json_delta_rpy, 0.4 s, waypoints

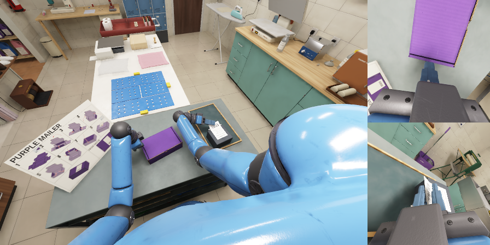R 500 -417 109, -37 -88 -31, -62 -1 78, 16. L 518 37 137, 16 -16 -98, -98 -14 -14, 0. Base. Camera 100 -31 817, 54 -25 -80, -42 -91 0

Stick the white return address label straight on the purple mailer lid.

{"right": {"position": {"x": -4.1, "y": -0.2, "z": -1.4}, "rotation": {"roll": 0.1, "pitch": 0.3, "yaw": 0.0}, "grip": 0.00}, "left": {"position": {"x": -1.2, "y": 0.1, "z": 0.6}, "rotation": {"roll": 0.0, "pitch": -0.1, "yaw": 0.0}}, "base": {"forward": -0.1, "left": 0.0, "turn_left": 0.0}}
